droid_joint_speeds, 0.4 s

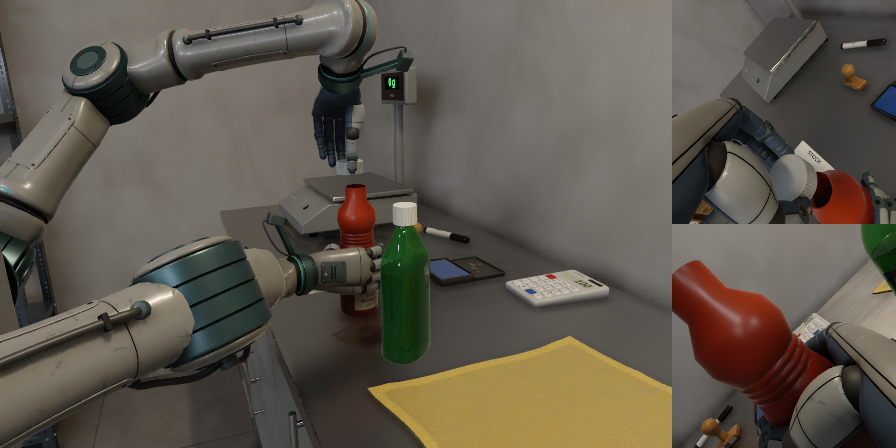R joints 98 -22 66 64 -6 77 -6, 602 327 100, 60 80 -11, 80 -60 0, 33, tips 16 21 120, 21 73 122, 4 66 122, -12 71 119, -28 99 100. L joints 147 30 42 72 -33 -128 143, 577 315 258, 0 0 -100, -20 -98 0, 37, tips 15 -20 122, 21 -72 123, 4 -71 122, -12 -64 119, -27 -67 108. Torso joints 744. Camera 331 -469 374, 26 93 -26, 96 -28 -5

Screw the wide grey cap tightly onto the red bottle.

[0.00, 0.00, 0.00, 0.00, 0.00, 0.00, 0.00, 0.81, -0.003, 0.000, 0.000, 0.000, 0.000, 0.000, 0.000, 0.000, 0.000, 0.000, 0.000, 0.000, 0.000, 0.005, -0.002, -0.04, -0.03, 0.00, -0.01, -0.01, 0.04, 0.00, 0.77, 0.000, 0.000, 0.000, 0.000, 0.000, 0.000, 0.000, 0.000, 0.000, 0.000, 0.000, 0.000, 0.000, 0.000, 0.000, 0.000]
